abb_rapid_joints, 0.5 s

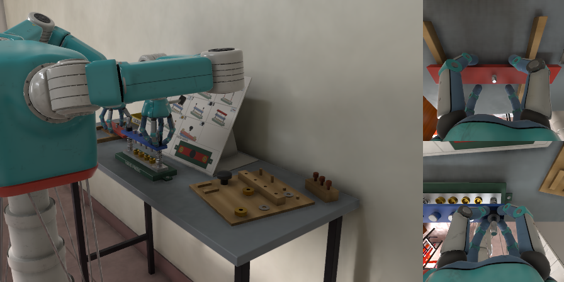R joints 88 40 -77 118 -90 85 52, 351 -80 106, 0 0 -100, -72 -70 0, 23, tips 0 -18 123, 18 0 122, 0 18 122, -18 0 122. L joints 90 75 -108 106 -84 58 -6, 438 363 27, 0 0 -100, 63 -77 0, 70, tips 0 42 124, 42 0 123, 0 -42 123, -42 0 124. Torso joints 396. Base. Camera -266 -1102 506, 59 74 -32, 78 -62 -1
T_ROB_R: MoveAbsJ [88.3,40.2,-76.7,118.3,-89.7,84.8,51.6], vmax, fine, tool0;
T_ROB_R: g_MoveTo 23.1;
T_ROB_R: Set_thumb [0.0,-18.2,122.5];
T_ROB_R: Set_index [17.9,0.0,122.5];
T_ROB_R: Set_middle [0.0,18.3,122.4];
T_ROB_R: Set_ring [-17.7,0.0,122.2];
T_ROB_L: MoveAbsJ [90.1,75.0,-108.1,106.1,-83.8,58.4,-6.1], vmax, fine, tool0;
T_ROB_L: g_MoveTo 70.4;
T_ROB_L: Set_thumb [0.0,42.2,123.6];
T_ROB_L: Set_index [42.2,0.0,123.4];
T_ROB_L: Set_middle [0.0,-41.6,123.4];
T_ROB_L: Set_ring [-41.8,0.0,123.6];
Set_torso [396.4];
Set_base [0.0,0.0,0.0];

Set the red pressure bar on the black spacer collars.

T_ROB_R: g_MoveTo 23.7;
T_ROB_R: Set_thumb [0.0,-18.4,122.6];
T_ROB_R: Set_index [18.4,0.0,122.6];
T_ROB_R: Set_middle [0.0,18.4,122.6];
T_ROB_R: Set_ring [-17.5,0.0,122.2];
T_ROB_L: MoveAbsJ [89.9,74.8,-108.1,105.8,-83.9,58.2,-6.1], vmax, fine, tool0;
T_ROB_L: g_MoveTo 47.6;
T_ROB_L: Set_thumb [0.0,29.8,123.6];
T_ROB_L: Set_index [30.0,0.0,123.5];
T_ROB_L: Set_middle [0.0,-29.4,123.4];
T_ROB_L: Set_ring [-29.5,0.0,123.6];
Set_base [0.1,0.0,0.0];
